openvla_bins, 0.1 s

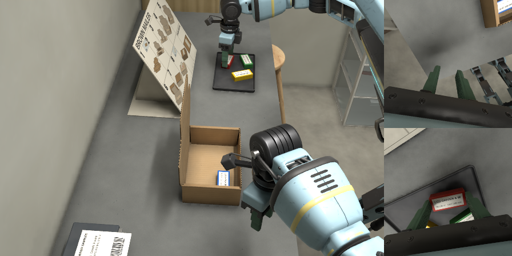R 135 -264 1600, 1 74 67, 32 -64 70, 71. L 146 187 882, 0 74 67, 64 -52 57, 34. Base. Camera 901, 1 -74 -67

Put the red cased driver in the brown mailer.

128 117 116 128 128 128 142 128 128 128 128 128 128 78 128 128 128
